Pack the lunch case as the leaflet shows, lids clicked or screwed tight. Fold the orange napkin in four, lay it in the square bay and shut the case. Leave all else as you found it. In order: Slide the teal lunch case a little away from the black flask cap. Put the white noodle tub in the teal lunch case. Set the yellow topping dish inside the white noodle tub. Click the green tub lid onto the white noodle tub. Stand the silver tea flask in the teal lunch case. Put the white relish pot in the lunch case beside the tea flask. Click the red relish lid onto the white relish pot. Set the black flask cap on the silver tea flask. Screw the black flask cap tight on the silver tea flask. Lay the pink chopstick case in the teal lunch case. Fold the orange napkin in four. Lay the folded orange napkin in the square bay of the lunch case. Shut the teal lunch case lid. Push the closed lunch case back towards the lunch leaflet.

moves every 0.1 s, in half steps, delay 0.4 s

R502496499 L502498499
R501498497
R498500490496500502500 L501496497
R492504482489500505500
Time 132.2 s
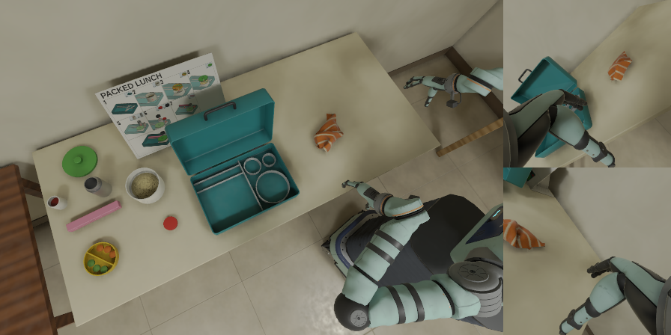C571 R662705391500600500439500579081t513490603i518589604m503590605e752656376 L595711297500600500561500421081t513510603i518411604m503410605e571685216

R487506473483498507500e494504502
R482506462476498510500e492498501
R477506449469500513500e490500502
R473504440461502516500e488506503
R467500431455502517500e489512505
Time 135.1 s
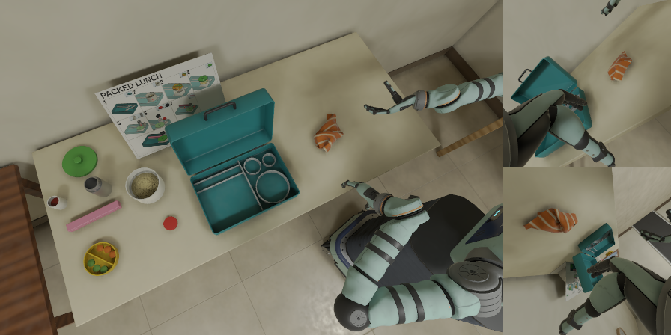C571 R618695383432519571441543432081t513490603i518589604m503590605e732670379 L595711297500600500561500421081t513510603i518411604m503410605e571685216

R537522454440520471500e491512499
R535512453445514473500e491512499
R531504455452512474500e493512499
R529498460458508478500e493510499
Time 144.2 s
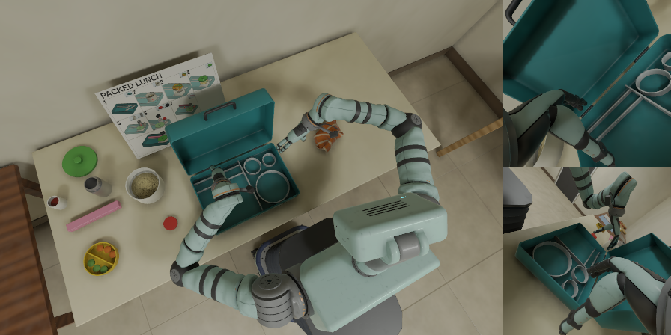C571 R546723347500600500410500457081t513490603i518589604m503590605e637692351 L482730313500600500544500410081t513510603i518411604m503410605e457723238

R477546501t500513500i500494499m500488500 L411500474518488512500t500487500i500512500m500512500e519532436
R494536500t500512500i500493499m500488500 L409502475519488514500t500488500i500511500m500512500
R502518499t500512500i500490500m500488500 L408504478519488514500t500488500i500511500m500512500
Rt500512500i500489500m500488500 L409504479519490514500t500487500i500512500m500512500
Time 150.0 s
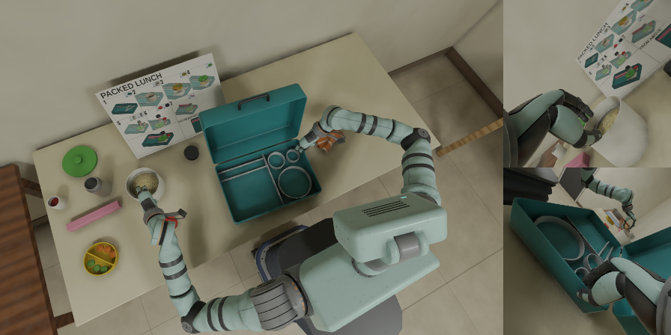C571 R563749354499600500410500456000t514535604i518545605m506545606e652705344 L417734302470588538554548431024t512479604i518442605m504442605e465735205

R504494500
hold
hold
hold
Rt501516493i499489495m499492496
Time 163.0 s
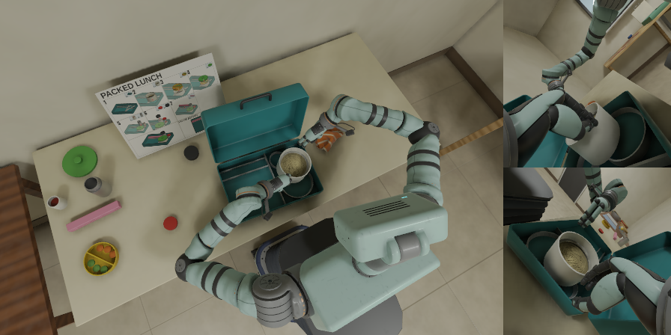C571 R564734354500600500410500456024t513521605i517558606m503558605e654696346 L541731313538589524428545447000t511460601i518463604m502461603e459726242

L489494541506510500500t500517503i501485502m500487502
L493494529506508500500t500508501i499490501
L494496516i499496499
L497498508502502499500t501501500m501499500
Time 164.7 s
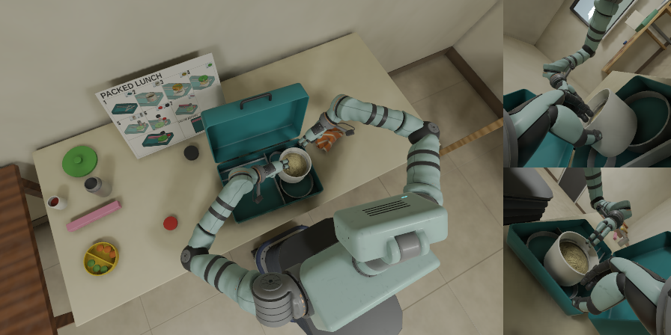C571 R564734354500600500410500456024t513521605i517558606m503558605e654696346 L537737327542587525425549456025t512480605i518442605m504442606e463728249

hold
hold
hold
Lt500494500i500505500m500506500
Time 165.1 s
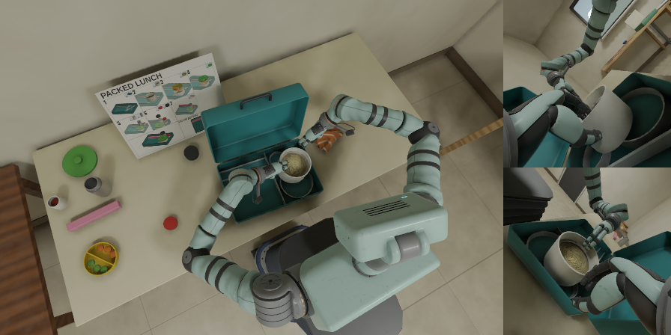C571 R564734354500600500410500456024t513521605i517558606m503558605e654696346 L537739327542587525425549456025t512480605i518442605m504442606e464729248

hold
Lt500494500i500505500m500506500
Lt500494500i500506500m500506500
Lt500494500i500505500m500506500
Lt500494500i500506500m500506500
Lt500494499i500506499m500507499
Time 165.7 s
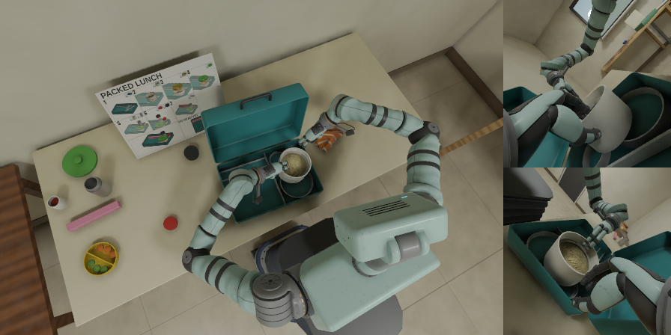C571 R564734354500600500410500456024t513521605i517558606m503558605e654696346 L538739327542587525425549456018t512476605i518446605m504446606e464729248

Lt500499499i500506500m500502499
Lt501492498i499504499m500504498
Lt502480492i499512495m500507496
Lt504468484i498520489m501510494
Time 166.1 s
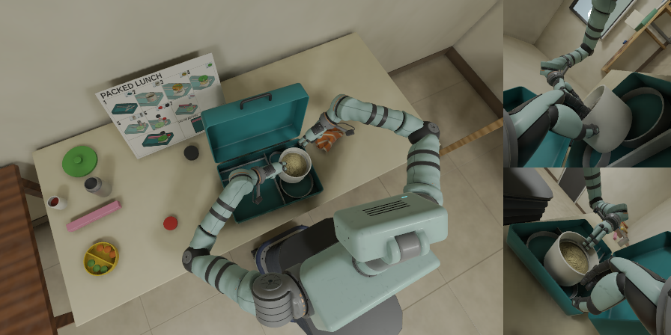C571 R564734354500600500410500456024t513521605i517558606m503558605e654696346 L538739327542587525425549456004t512469605i518452606m504453606e464729248

Lt504473487i499515492m501509495
L501492497500500500500t504476489i498513494
L501480497
L501474497t506474487i503515493m499510495
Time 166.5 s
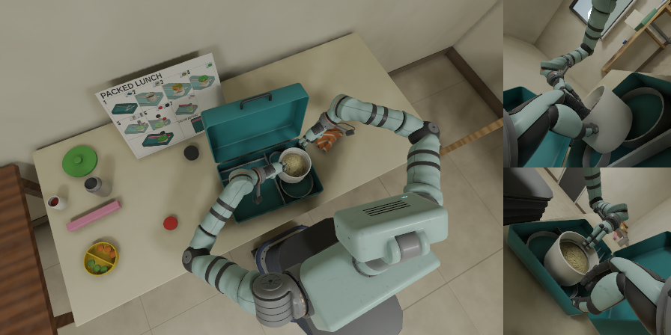C571 R564734354500600500410500456024t513521605i517558606m503558605e654696346 L538739327542587525425549456001t512468605i518455605m503454606e464729248

L501476497t507471485i502517491m500511494
L499480498t507468482i502519489m500512493
L499486498i501519490
hold
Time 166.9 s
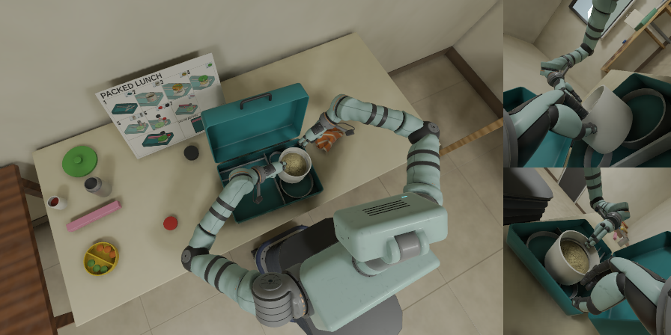C571 R564734354500600500410500456024t513521605i517558606m503558605e654696346 L538737327541588524424548455000t511467604i514455605m504454606e463728248

hold
L505494485501500497500
L507496471500500496500
L509496464500500496500
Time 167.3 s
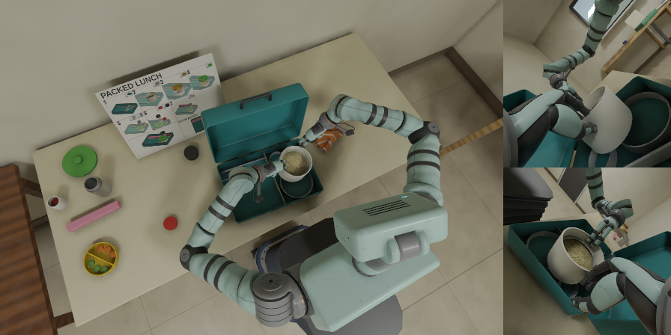C571 R564734354500600500410500456024t513521605i517557606m503558605e654696346 L537735327541588524424548455000t511467604i518455605m500455605e462726249

L510496461500500496500
L510496461500500496500e502514473
L509496464500500496500
L506496472
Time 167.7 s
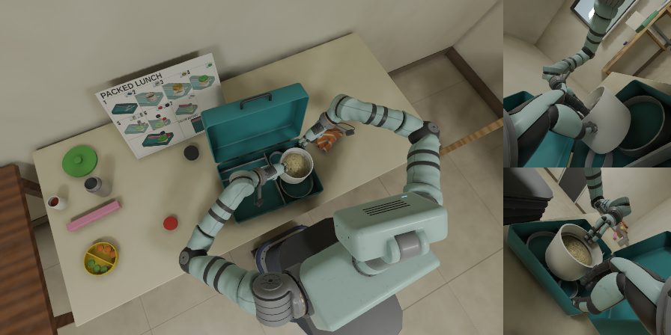C571 R564734354500600500410500456024t513521605i517557606m503558605e654696346 L539735322543587524425549455000t511466604i518455605m501455605e461727246

L505498481500502496500
L504496488
hold
L500496496
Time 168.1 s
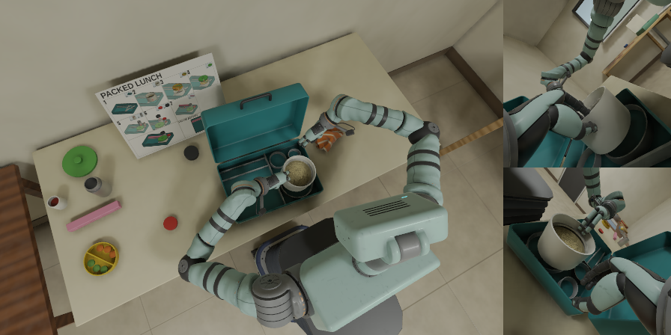C571 R564734354500600500410500456024t513521605i517557606m503558605e654696346 L540735316544586524426550455000t511466604i518455605m501455605e461729241

L502496495
hold
hold
Lt505469483m503513493
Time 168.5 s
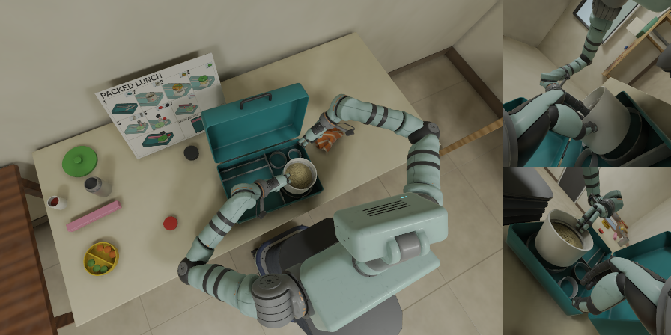C571 R564734354500600500410500456024t513521605i517557606m503558605e654696346 L541735314546586523427551455000t511466604i518455605m501455605e461730239

hold
hold
L503498497500500500500
L505502496
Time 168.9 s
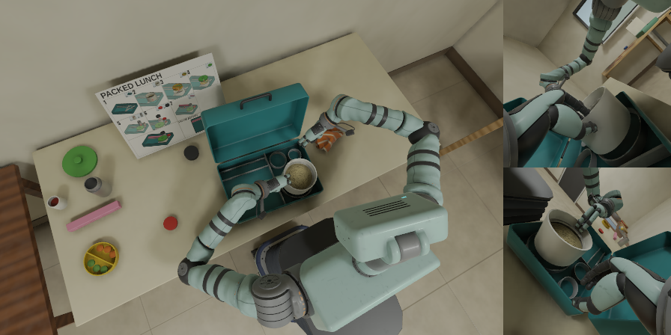C571 R564734354500600500410500456024t513521605i517557606m503558605e654696346 L541735313546586523427551455000t512466604i518455605m501455605e461730239

L504504494498500501500
L506506493t509470484m496514492
L504504494
L503502497499500498500
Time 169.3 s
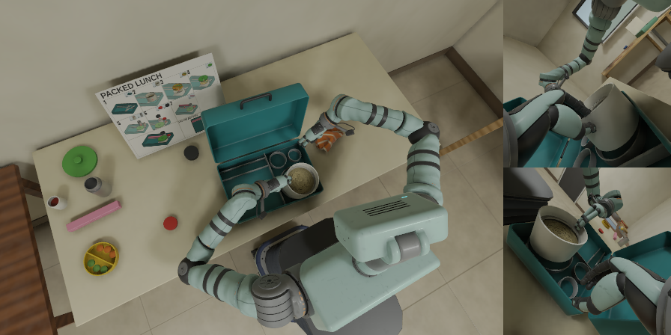C571 R564734354500600500410500456024t513521605i517557606m503558605e654696346 L541735313545586523426551455000t510466604i518456604m508454606e461730239

L501502497
L501504497t510470483
L501506497
L501506497
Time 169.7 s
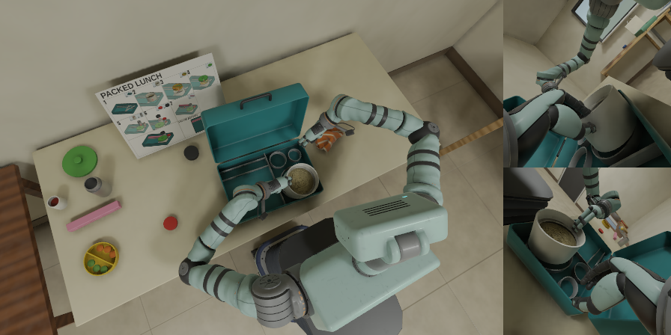C571 R564734354500600500410500456024t513521605i517557606m503558605e654696346 L542738313545587522426550454000t509466604i518456604m505454606e462731239

L501506497
L501494497
hold
hold
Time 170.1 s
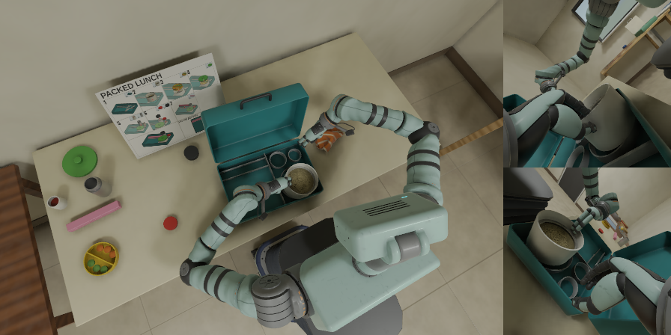C571 R564734354500600500410500456024t513521605i517557606m503558605e654696346 L542739313545587522426550454000t510466604i518456605m505454606e462732238

Lt510470483m500515491
hold
hold
L499488498
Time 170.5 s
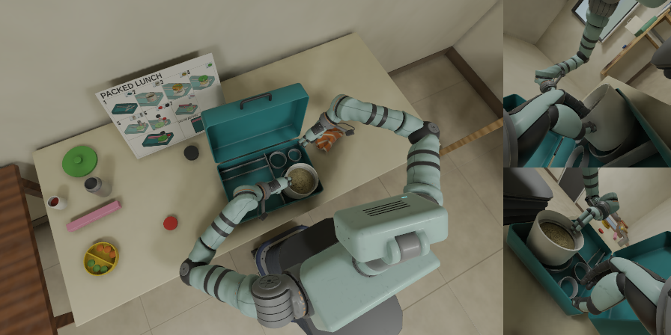C571 R564734354500600500410500456024t513521605i517557606m503558605e654696346 L542739313545587522426550454000t510466604i518456605m505454606e462731238

L499482498m502512493
L501484497
L501488497
hold
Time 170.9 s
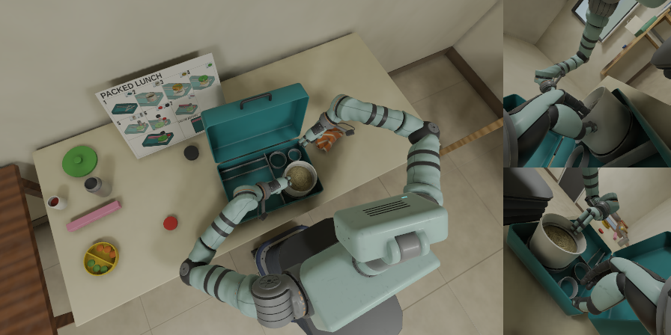C571 R564734354500600500410500456024t513521605i517557606m503558605e654696346 L542739313545587522426550454000t513466604i518455605m502455606e462731238

Lt504470483i498521489m503508495
L501494497
hold
Lt503470483m501510494
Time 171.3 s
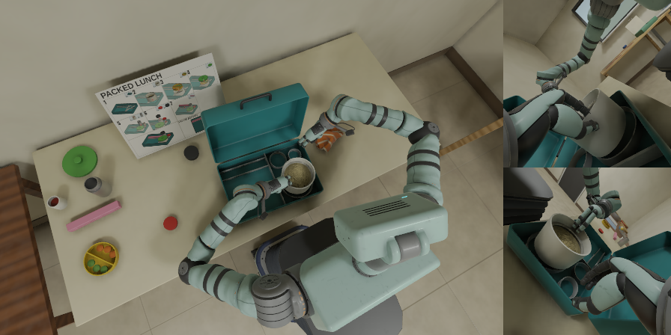C571 R564734354500600500410500456024t513521605i517557606m503558605e654696346 L542737313545587522426549454000t515466604i518455605m501457605e461730239

hold
L501496497502500499500
L504496494503500503500
L507496491505500507500
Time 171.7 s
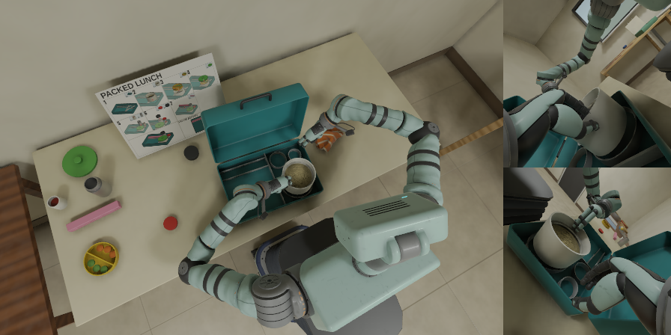C571 R564734354500600500410500456024t513521605i517557606m503558605e654696346 L542737313545587522426549454000t516466604i518455605m504457605e461730239

L511496489506500508500
L511496489505500507500t501470483i498520489
L508496492504500505500
L505500496503500503500
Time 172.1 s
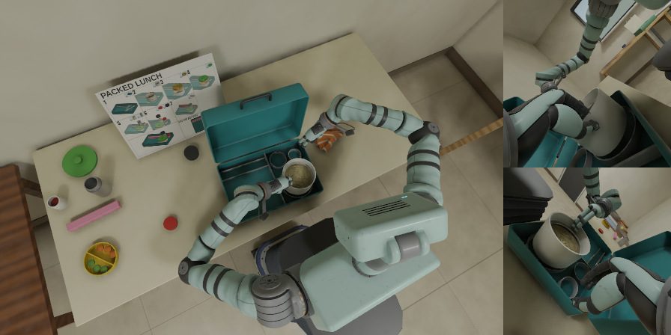C571 R564734354500600500410500456024t513521605i517557606m503558605e654696346 L543737312543587523425548455000t516466604i518455605m506457605e461730239

L503502497
L500504496
L498506496
L499506498
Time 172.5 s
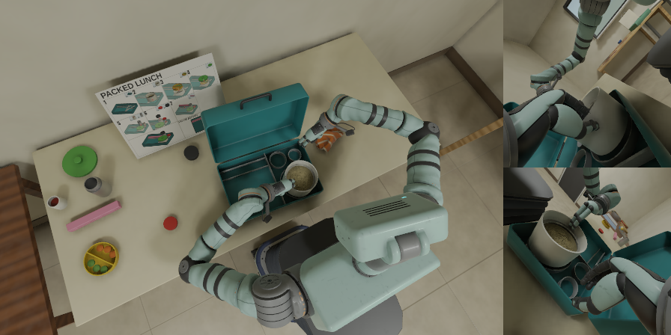C571 R564734354500600500410500456024t513521605i517557606m503558605e654696346 L544738311538589525423545456000t516466604i518455605m506457605e462730240

L501506497t500470483
L501506497
L499506498
L501506497
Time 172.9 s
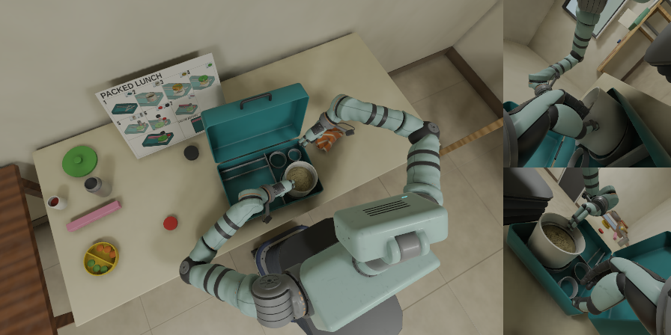C571 R564734354500600500410500456024t513521605i517557606m503558605e654696346 L544740311538589525422545456000t516466604i518455605m506457605e462731239

L501508497
L502508499
L504508498t499471484i498519490
L504494498
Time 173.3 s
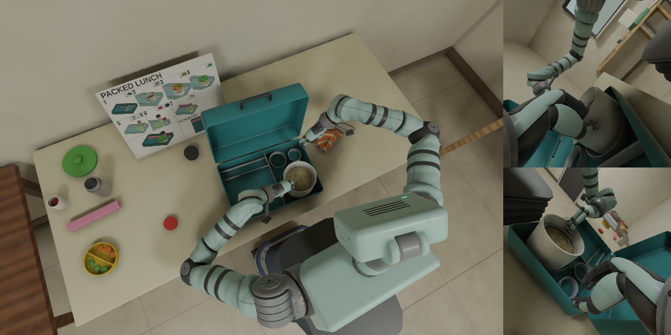C571 R564734354500600500410500456024t513521605i517557606m503558605e654696346 L544742311538589525423546456000t516466604i518455605m506457605e463732238

hold
hold
hold
Lt498471484
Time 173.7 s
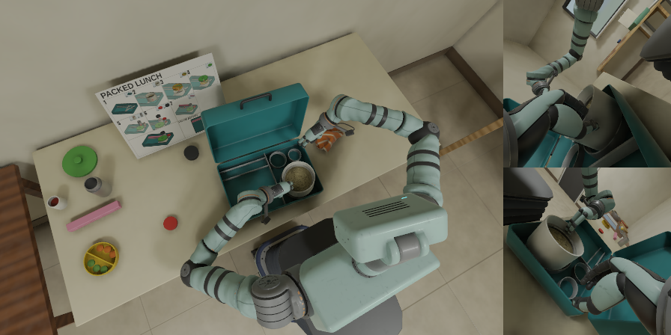C571 R564734354500600500410500456024t513521605i517557606m503558605e654696346 L544743311538589526423546456000t516466604i518455605m506457605e463733237

hold
L504498500t498481492i499512495m499506497
L504496500t500497499i500502499m500501499
Lt500501500i500499500m500499500
Lt500501500i500498500m500498500
Lt499500499i500498500m500497500
Lt499500499i500497500m501497500
L502492499t498505499i500492500m501491500
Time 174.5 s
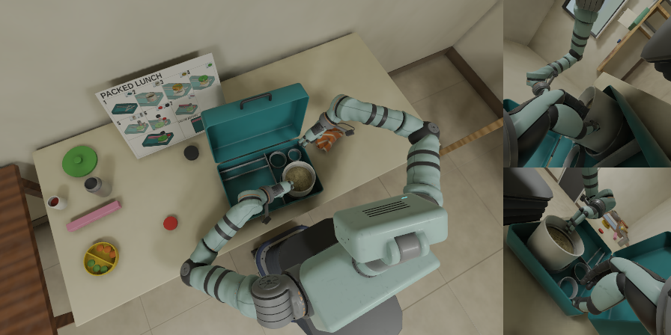C571 R564734354500600500410500456024t513521605i517557606m503558605e654696346 L544742311538589526423546456000t517468605i518455605m506457605e463732238

L502478499t497507499i500492500m499490500
L501464497t496507499
L501456497t497504500m498496501
L501454497t499501501m498498501
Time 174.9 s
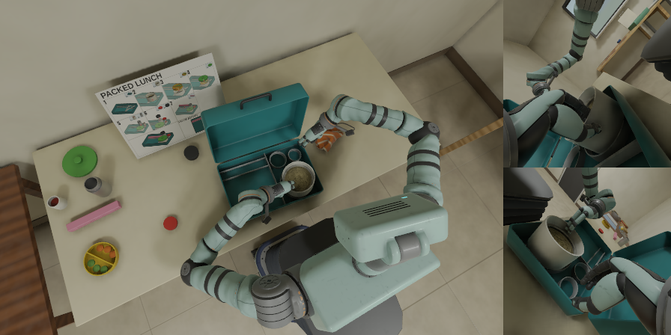C571 R564734354500600500410500456024t513521605i517557606m503558605e654696346 L544742311538589526423546456007t516472605i518452605m506454605e463732238

L501460497t500499501i499499501
L501472497
L500482500
L500488500
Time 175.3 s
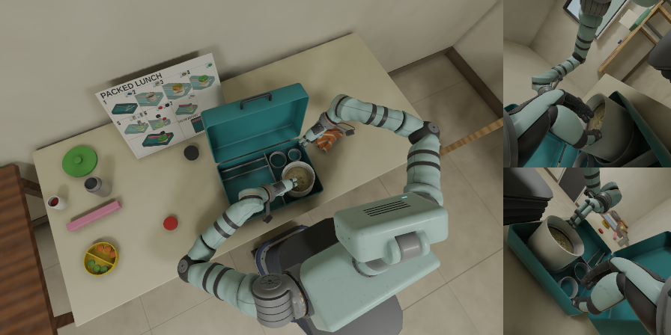C571 R564734354500600500410500456024t513521605i517557606m503558605e654696346 L544733311538589526423546456022t512479604i518445605m504444605e460727242

hold
L501496497
L501496497
hold
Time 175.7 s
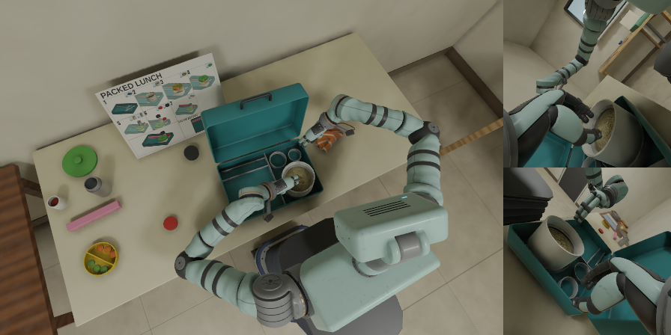C571 R564734354500600500410500456024t513521605i517557606m503558605e654696346 L544729311538589526423546456021t513478605i517444606m504444605e459725244

hold
L495504504500508496500t500501500i500499500m500498500
L487510510500514489500
L484510513501516487500
L484510513501518487500
L486510512501518487500
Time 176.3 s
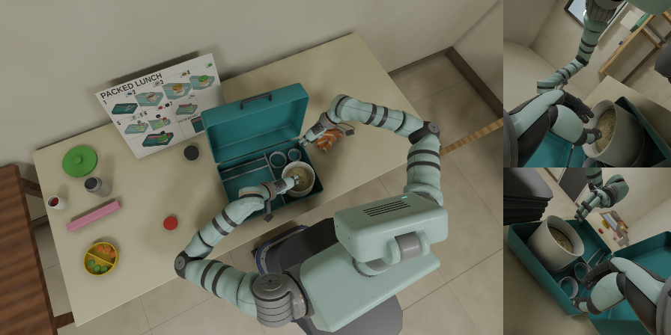C571 R564734354500600500410500456024t513521605i517557606m503558605e654696346 L544729311539589525422546457021t513478605i517444606m504444606e459725244

L486512512501516487500
L486512512501516487500
L486514512501516487500
L493524509501510491500
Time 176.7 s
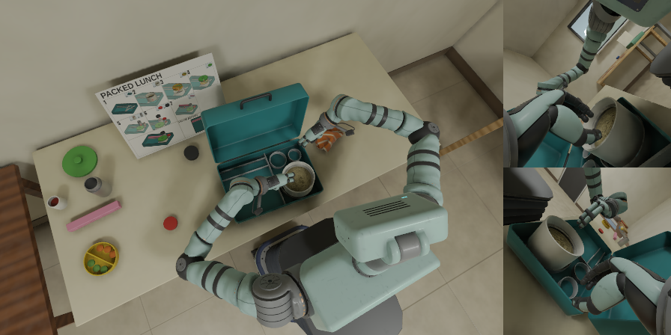C571 R564734354500600500410500456024t513521605i517557606m503558605e654696346 L541732315552583519423555469024t512479605i517443606m504442606e461728243

L502532504500506496500
L506532500
L506528498
L504518498
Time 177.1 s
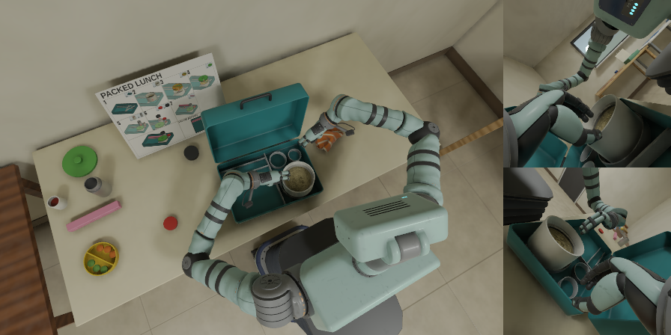C571 R564734354500600500410500456024t513521605i517557606m503558605e654696346 L538736317561578513425562477024t512479605i517443606m504442606e464731244

L504508498
L501502497
hold
hold
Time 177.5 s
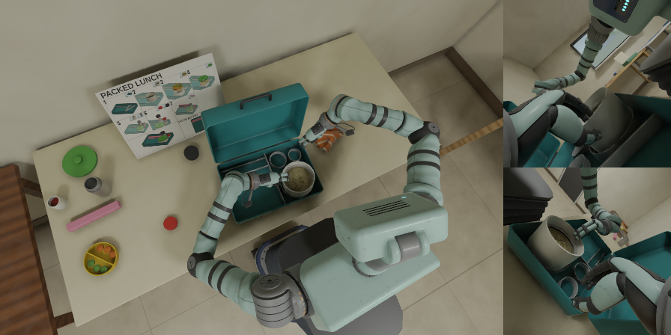C571 R564734354500600500410500456024t513521605i517557606m503558605e654696346 L539743317562577512426563479024t512479605i517443606m504442606e467735243

hold
Lt500494500i500507500m500506500
hold
Lt500494500i500507500m500506500
Lt500494499i500508499m500506499
Lt500494500i500507500m500506500
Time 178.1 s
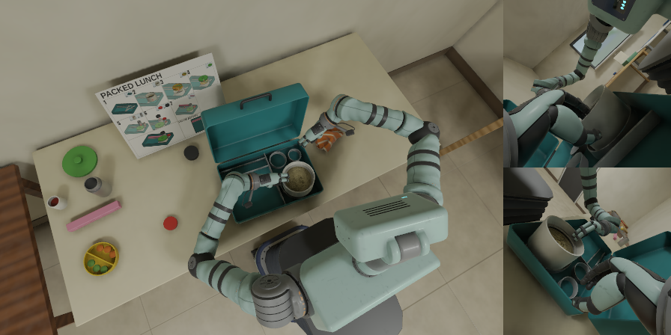C571 R564734354500600500410500456024t513521605i517557606m503558605e654696346 L539744317562577512426563478024t512479605i517443606m504442606e468736243

Li500507500m500505500
Li500501499m500505500
Lt500500499i500502498m500506499
Lt501485494i499514495m500503498
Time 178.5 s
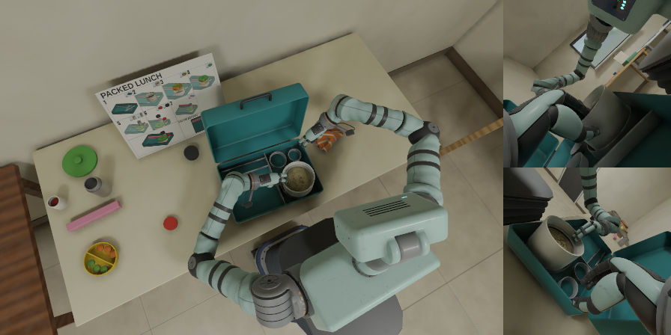C571 R564734354500600500410500456024t513521605i517557606m503558605e654696346 L539744317562577512426563478007t513471605i517453606m504450605e468736243

Lt503472488i498522491m500506496
Lt505463481i498525488m501508495
L502500499i498521489m501507496
hold
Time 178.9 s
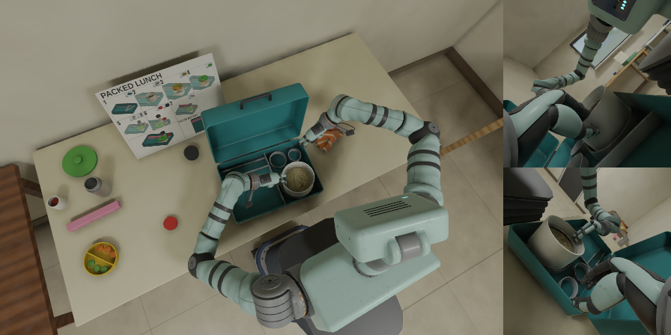C571 R565734354500600500410500456024t513521605i517557606m503558605e654696346 L539743317562577512425563478005t512471606i518452607m503455606e468736243

Lt506466481m500509495
hold
hold
hold
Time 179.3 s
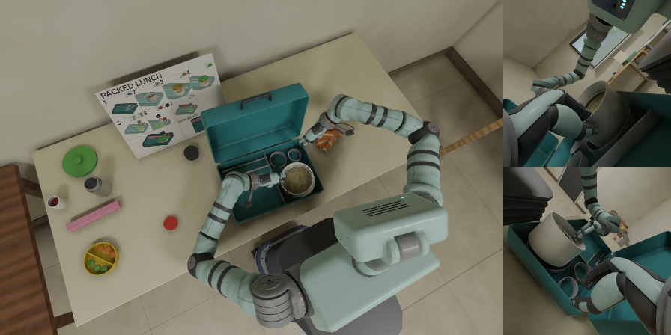C571 R564734354500600500410500456024t513521605i517557606m503558605e654696346 L539744318562578512425563478000t511469605i518459605m505456604e468736243

hold
L498494496
hold
Lt507467481i498519490m498510494
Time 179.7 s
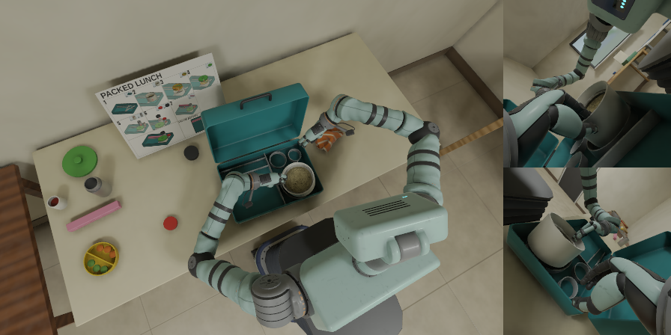C571 R564734354500600500410500456024t513521605i517557606m503558605e654696346 L539744318562578512425563478000t512468604i518458605m506456604e468736243

hold
L501496497
hold
L497494497
L492492497501500497500
L492494497
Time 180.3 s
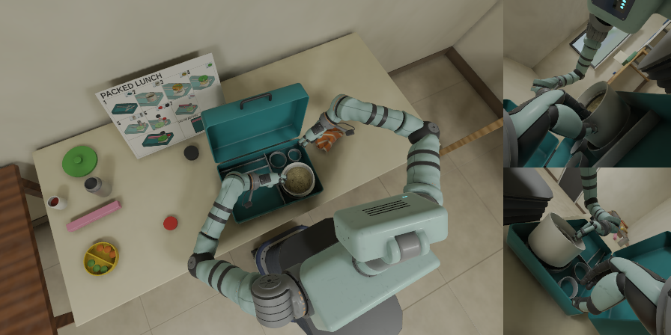C571 R564734354500600500410500456024t513521605i517557606m503558605e654696346 L539744318562578512425563478000t512468604i518458605m507456604e468736243

L496494495500500500500t508467481
L501494497500500506500
L506494498500500511500
L507496497499500513500
L509496496501500513500
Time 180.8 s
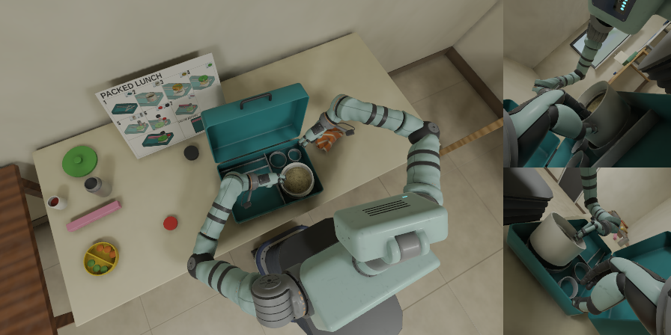C571 R564734354500600500410500456024t513521605i517557606m503558605e654696346 L538744317562577512426563478000t512468604i518458605m507456604e467736242

L510494498501500513500
L507494497500500511500t508467481i498519490m498511493
L506496498500500506500
L506496498500502504500m499510494
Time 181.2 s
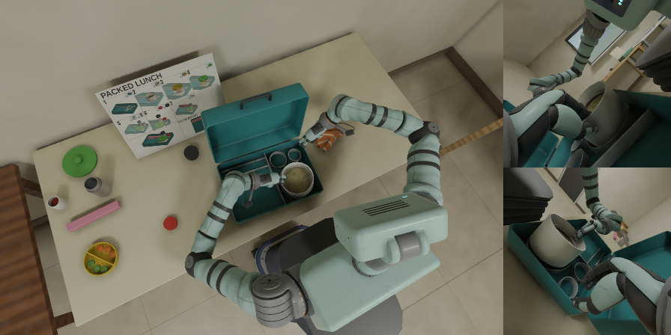C571 R564734354500600500410500456024t513521605i517557606m503558605e654696346 L539744317556582512421557478000t513468604i518458605m507456604e465733244

Lm502506497
hold
hold
Li498518491m502508496
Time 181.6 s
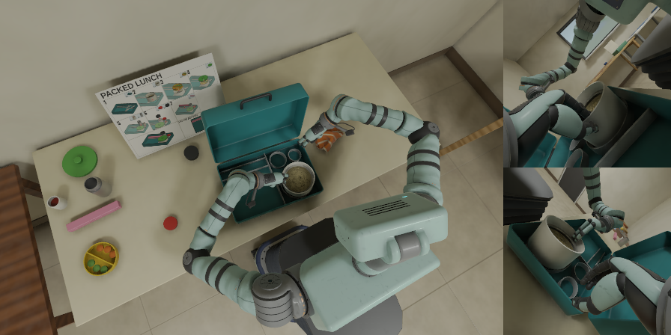C571 R564734354500600500410500456024t513521605i517557606m503558605e654696346 L540744317548587513416550478000t513468605i517458605m501456604e464730247

hold
L501494497
L501490497m500509495
L500488496
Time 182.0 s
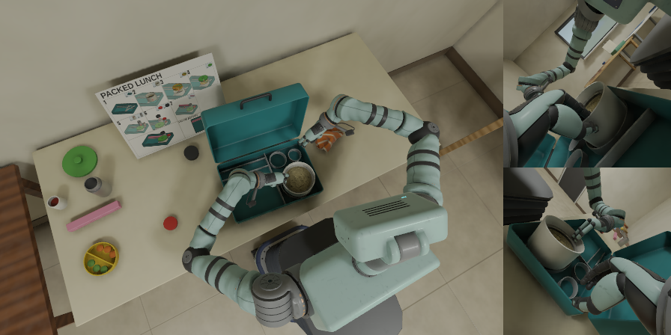C571 R564734354500600500410500456024t513521605i517557606m503558605e654696346 L540744317547587512415549478000t513468604i518458605m503456604e464730247

L496488495
L493488494
L494490496
L494494496
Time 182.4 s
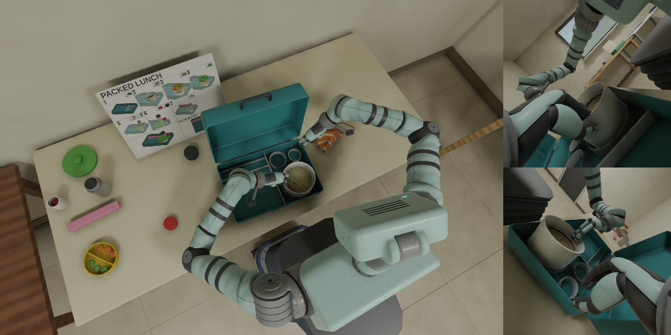C571 R564734354500600500410500456024t513521605i517557606m503558605e654696346 L540743317547587512415549478000t514468604i518457606m503456605e464729247

L497498497
L499502498
L501504497
L501502497t506467481m502508495
